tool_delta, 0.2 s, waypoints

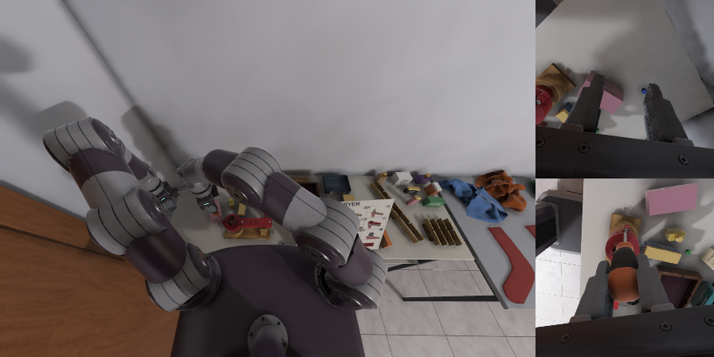R -219 653 310, 0 100 0, -35 0 94, 29. L -420 711 348, 1 100 -1, -68 1 74, 46. Base. Head 0 56. Camera 1729, 0 83 56, 100 0 0

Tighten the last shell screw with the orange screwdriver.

R499498500500499443489 L500500500 B500500500
